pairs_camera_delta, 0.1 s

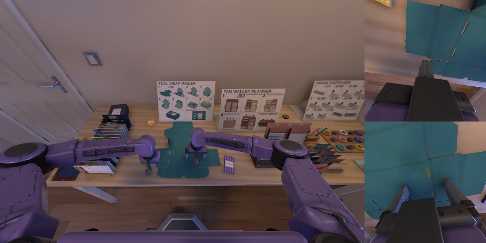R 79 214 748, 0 67 74, 100 0 0, 94. L -159 242 680, 1 67 74, 100 -1 0, 0. Base. Head 0 48. Camera 712, 0 -67 -74

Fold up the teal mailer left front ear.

R: position x=+0 y=+5 z=+7 rotation rx=-0.1 ry=+0.0 rz=-0.1 grip=+1 | L: position x=+1 y=+27 z=+4 rotation rx=-0.5 ry=-0.3 rz=+0.2 | base forward=+0 left=+0 turn_left=+0.0 | head pan=-0.1 tilt=-0.1
